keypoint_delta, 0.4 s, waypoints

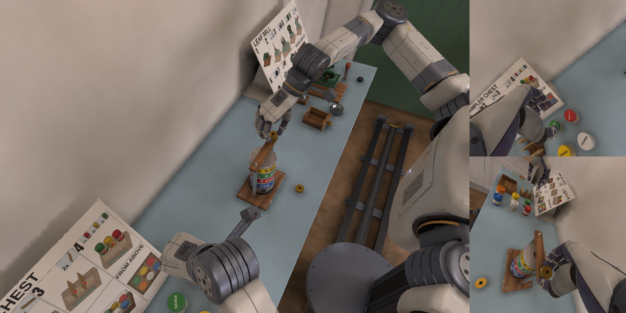R 96 595 541, 0 100 0, -87 0 -49, 24, tips 16 28 124, 21 66 125, 4 66 126, -13 66 122, -28 67 109. L -105 590 177, 0 100 0, 84 0 -54, 41, tips 15 -19 124, 21 -74 125, 4 -75 125, -13 -75 122, -28 -77 110. Base. Camera 1657, -3 79 61, 100 3 0

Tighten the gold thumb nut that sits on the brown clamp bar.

R500500500483500491517500507t502525491i499487496m500493497r500497500l500497500 L500500500497500502504500497t500500500i500500500m500500500r500500500l500500500 B500500500
